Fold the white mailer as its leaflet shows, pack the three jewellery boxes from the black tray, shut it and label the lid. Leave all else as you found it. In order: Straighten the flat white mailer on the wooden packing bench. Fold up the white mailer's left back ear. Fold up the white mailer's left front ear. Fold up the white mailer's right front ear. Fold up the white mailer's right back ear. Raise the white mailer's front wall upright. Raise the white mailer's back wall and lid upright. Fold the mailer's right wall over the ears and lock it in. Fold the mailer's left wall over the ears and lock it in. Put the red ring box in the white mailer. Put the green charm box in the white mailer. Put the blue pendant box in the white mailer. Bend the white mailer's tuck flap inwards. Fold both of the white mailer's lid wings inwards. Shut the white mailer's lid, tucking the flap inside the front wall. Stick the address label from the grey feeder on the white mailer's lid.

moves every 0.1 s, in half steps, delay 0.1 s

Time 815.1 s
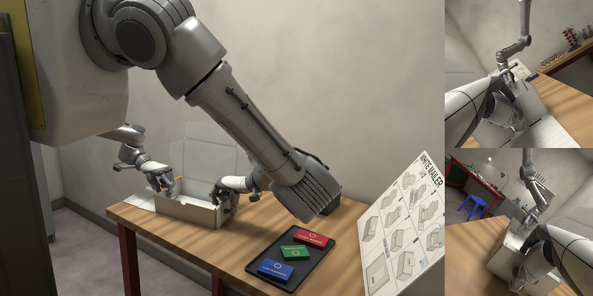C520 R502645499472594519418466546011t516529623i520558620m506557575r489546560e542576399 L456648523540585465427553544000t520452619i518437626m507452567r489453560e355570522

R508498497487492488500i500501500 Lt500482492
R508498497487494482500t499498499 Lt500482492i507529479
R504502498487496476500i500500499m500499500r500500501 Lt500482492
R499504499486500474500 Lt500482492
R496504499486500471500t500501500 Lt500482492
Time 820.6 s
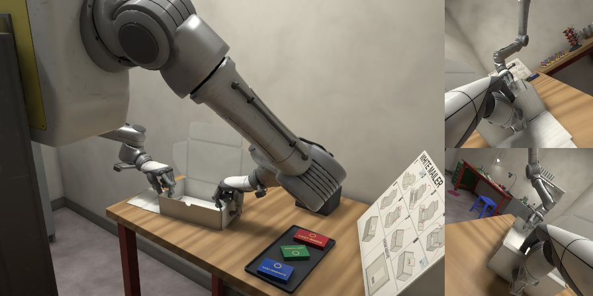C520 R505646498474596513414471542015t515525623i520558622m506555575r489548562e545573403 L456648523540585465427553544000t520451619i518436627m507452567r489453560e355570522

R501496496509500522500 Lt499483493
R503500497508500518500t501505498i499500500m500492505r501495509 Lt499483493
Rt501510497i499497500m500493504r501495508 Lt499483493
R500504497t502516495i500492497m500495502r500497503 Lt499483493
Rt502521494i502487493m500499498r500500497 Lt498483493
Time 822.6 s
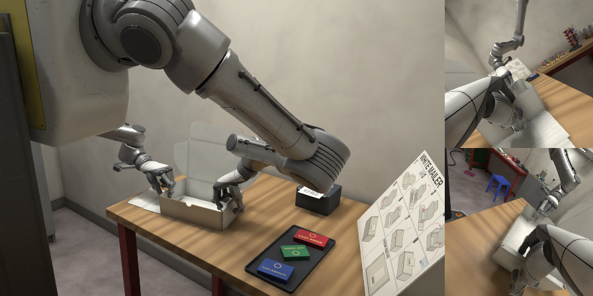C520 R507646497508599495411510544014t516525622i521557622m506555577r489544564e549567410 L456648522540585465427553544000t520451619i518436627m507452567r488453560e355570522

R499510499486500471500t500503500i500495498 Lt498483494
R499510499486500471500t500503500 Lt498483494
R500510497488500472500t500503500 Lt498483494
R501508499489500473500t500503500 Lt498484493
R503506497492500482500t500503500 Lt498484493
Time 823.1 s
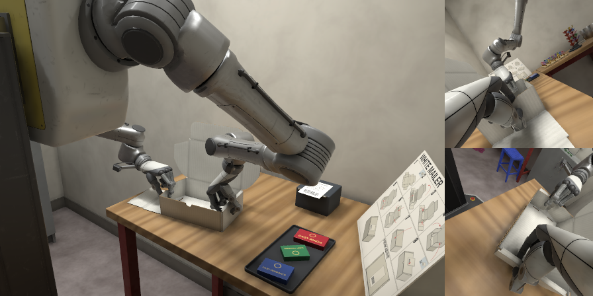C520 R507648496535592482418539541009t516529622i521554620m506555577r489544564e545568419 L456648523540584465427553544000t520451619i518435627m507452567r488453560e355570522

R503504497t501503500 Lt497484493
Rt501504500i501498500 Lt497484494
Rt501505500 Lt497484494
Rt501505499 Lt497484494
Rt501509497i499498500m500493503r500499506 Lt497484493
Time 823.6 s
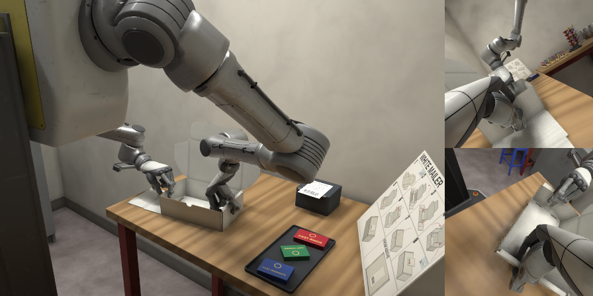C520 R508648497540590480420545540008t516530623i521554620m506555577r489544564e544569423 L456648523540584465427553543000t520451619i518435627m507452567r489453560e355570522

R505502494t502519493i501489495m500494502r500500504 Lt497484493
R507502493t503528488i503481488m500497499r500501500 Lt497484493
Rt503529488i505479486m500500497r500500497 Lt497484494
Rt503528488m500500497r500500497 Lt497484494i507532477
R504502496499500499500t503528488m500500497r500500497 Lt497484494
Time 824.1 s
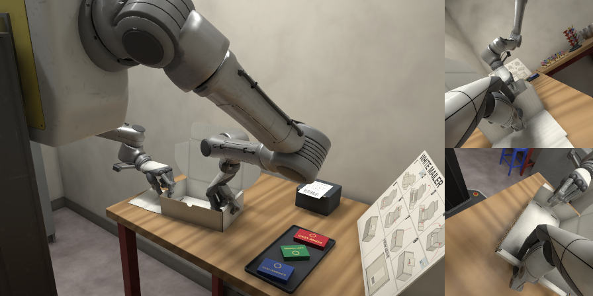C520 R508648496539590480420544540004t517532623i520555621m506549576r489544566e544568422 L456648523540584464427553543000t520451619i518435627m507452567r489453560e355570522

Rt503528488m500500497r500501497 Lt497484494
Rt503528488m500500497r500501497 Lt497484494
Rt503528488m500500497r500501497 Lt497484494
R500498497500500500500t503528488m500500497 Lt497484494
Rt503528488m500500497r500501499 Lt497484494
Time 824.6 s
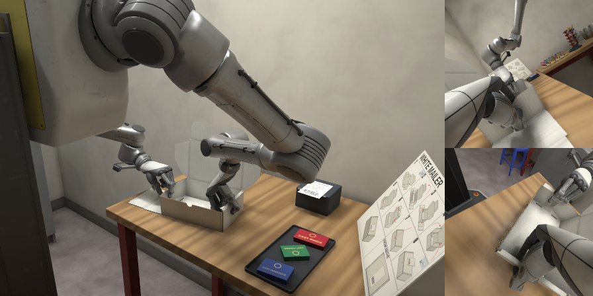C520 R508648496539590480420544540004t517532623i520555621m507550572r489545561e544568422 L456648523540584464427553543000t520451619i518435627m507452567r489453560e355570522

R501500499t503528487i505479485m500500497 Lt497484494
Rt503528487r500501499 Lt497484494
Rt502528488m500499498 Lt497484494
Rt502528488 Lt497484494
R499498499500500500500t502528488 Lt497484494
Rt502528487 Lt497484494
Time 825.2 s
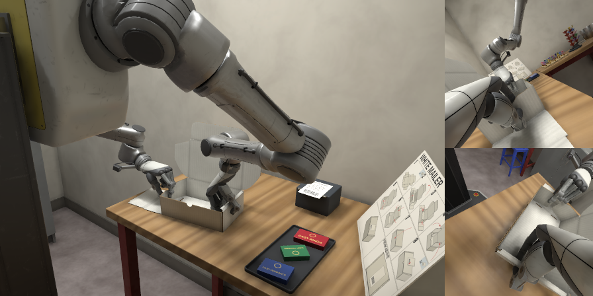C520 R508648496539590480419544540004t517532623i520555621m507549568r489546560e544568422 L456648522540584465427553544000t520451619i518435627m507452567r488453560e355570522

Rt502528487 Lt496484494
Rt502528488 Lt496484494
Rt501520492i503484490 Lt496484494
Rt500506498i501495497 Lt496484494
Rt500499500i500501500 Lt496484494
Lt496484494
Rt500499500i500501500 Lt496484494
Ri500501500 Lt496484494
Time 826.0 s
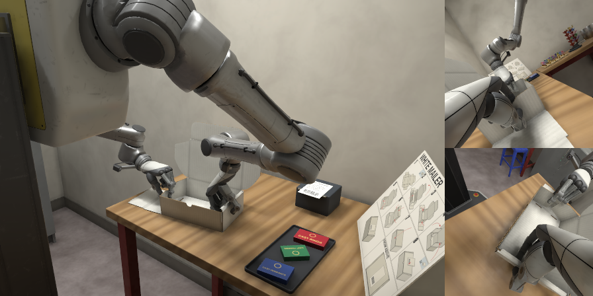C520 R508648496539590480419544540006t516530623i520556621m507549568r489546560e544568422 L456648522540584464427553544000t520451619i518435627m507452567r489453560e355570522

Rt499497499i499504500 Lt496484494
Lt496484494
R501500499t500497499i499503500 Lt496484494
Rt500499500 Lt496485494
Rt500501501i500501501 Lt496485494
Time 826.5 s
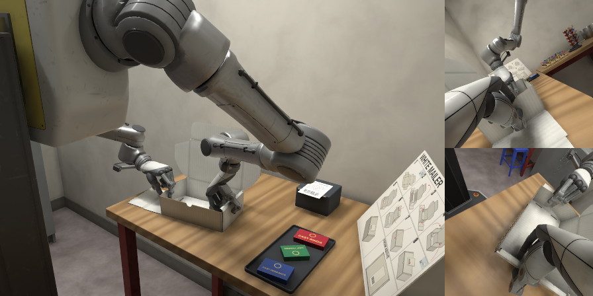C520 R508648496539590480419544540012t516526622i519561620m507549568r489546560e544568422 L456648522540584464427553544000t520451619i518435627m507452567r489453560e355570522

R501496499503502506500t500502501i500500501 Lt496485494
R501494499506504511500t501503500 Lt496485494
R506490497509502517500t501503500i500499500 Lt496485494
R508488494511500521500t500503500i500498500 Lt496484494
R510488493514500526500i500497499 Lt496484494
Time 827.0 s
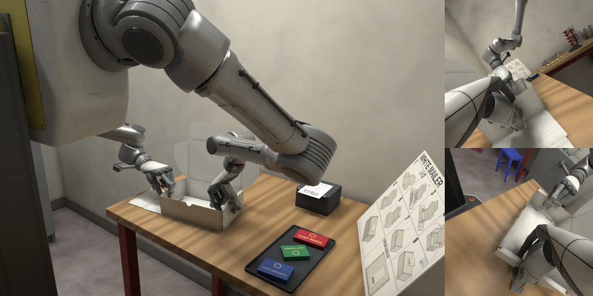C520 R508646496528595485415532543009t516530623i519562622m507549568r489546560e547567417 L456648523540584464427553544000t520451619i518435627m507452567r489453560e355570522

R510488493515500528500 Lt496484494
R511488491514500529500t500501500 Lt496485494i507532476
R511490494514500529500i501496498 Lt496485494
R510494495515502531500 Lt496485494
R510496495517502532500i501494497 Lt496485494
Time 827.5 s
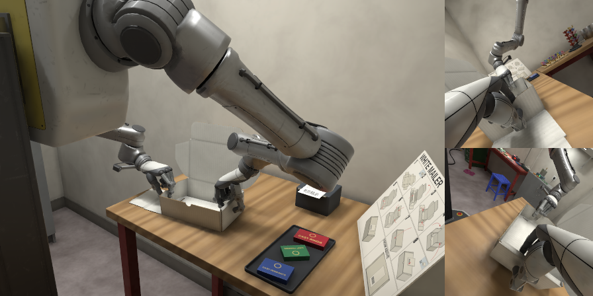C520 R509644496501600498411502545008t516531623i519562622m507549568r489546560e551566407 L456648522540584464427553543000t520451619i518435627m507452567r489453560e355570522

R508500494517500535500 Lt495485494
R507502496517500535500i501494496 Lt495485494
R506504497515500531500i501494496 Lt495485494
R504506498515500528500i501493496 Lt495485494
R503508497512500522500 Lt495485494
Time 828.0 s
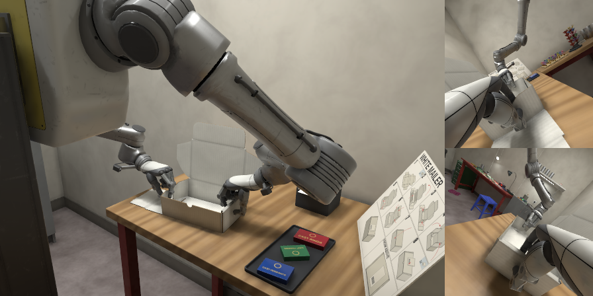C520 R509645496472595513415469543007t516531623i519560621m507549568r489546560e548570401 L456648522540584464427553543000t520451619i518435627m507452567r488453560e355570522

R503506497508500515500 Lt495485494
Lt495485494
Lt495485494
Lt495485494i507533476
Ri501494496 Lt495485494
Rt501504499i500500501m500497513r500497511 Lt495485494
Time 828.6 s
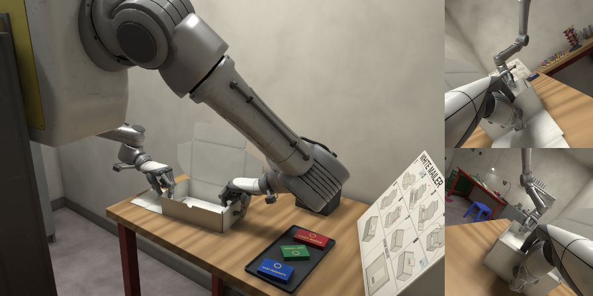C520 R509645496466593516417462542008t516530623i519560621m507549567r489546560e546572401 L456648522540584465427553543000t520451619i518435627m507452567r489453560e355570522

Rt501507498i500499501m500498511r500497510 Lt495485495
R500506497t501510497i501496499m500499506r500499504 Lt495485495
R497508500499500501500t500508498i501493497m500502499r500500497 Lt495485495
Rt500508498i501491496m500501497 L497502500t495485494
R494510500t500508498m500500497r500500497 Lt495485494
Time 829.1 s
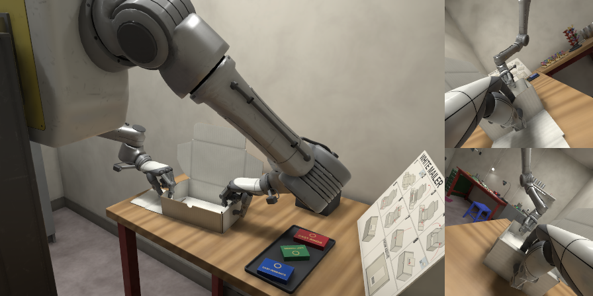C520 R510645496466592517418462542003t517535622i519561623m507548573r489544567e546572401 L456648522540585465427553544000t520451619i518435627m507452567r488453560e355570522

R493514499t500508498i501493497m500500497r500501497 Lt495485495
R493516499t500508498r500501497 Lt495485495
R493520499t500508499m500500498r500501497 Lt494485495
R491522497 Lt494485494
R491526497 Lt494485494
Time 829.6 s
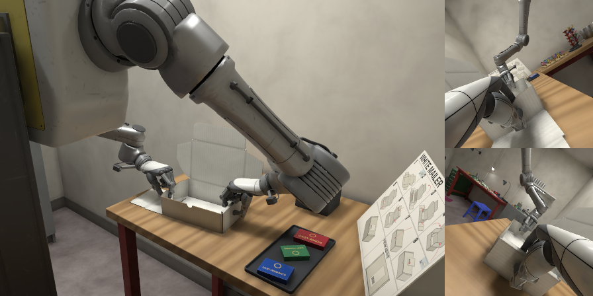C520 R510645496466593517418462542004t517535621i519560622m507550569r489545562e546572401 L456648522540585465427553544000t520451619i518435627m507452567r488453560e355570522

R491528497t500508499r499502499 Lt494485494
R491530497 Lt494485495
Lt494485495
Lt494485495
Lt494485494
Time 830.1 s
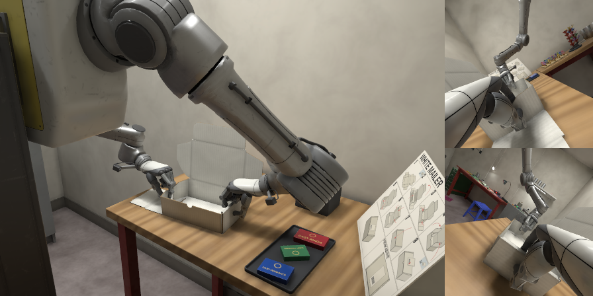C520 R509645496467593517417462542005t517534621i519559622m507551567r488547560e546572401 L456648522540585465427553544000t520451619i518435627m507452567r489453560e356570522

Lt494485494
R490530496 Lt494485494
R490532496 Lt494485495
R490536496 Lt494485495
R490538496 Lt494485494i507533475
R490540493 Lt494485494
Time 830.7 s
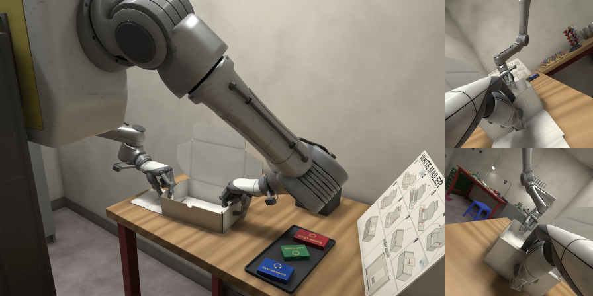C520 R509646496467593518417462542005t517533621i520558622m507551567r488547560e546572401 L456648522540585465427553544000t520451619i518435627m507452567r489453560e356570522

Lt494485494
Lt494485495
Lt494485495
Lt494485494
Lt494485494
R491532495 L506506500t494485494
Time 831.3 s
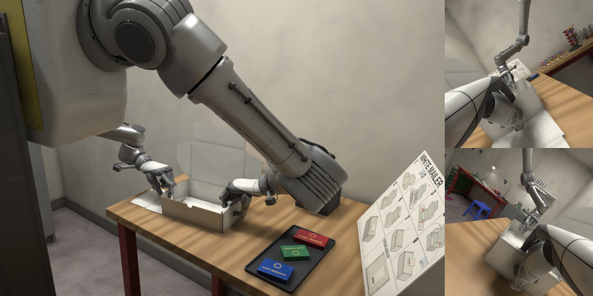C520 R509646496467593518417463542005t517533621i520558622m507551567r488547560e546572401 L456648522540585465427553544000t520451619i518435627m507452567r489453560e356571522

R493526496 L513508498t494485494
R493520496 L514508497t494485495
R496516496 L514508497t494485495
L514510497t494485495
L511512500t494485495
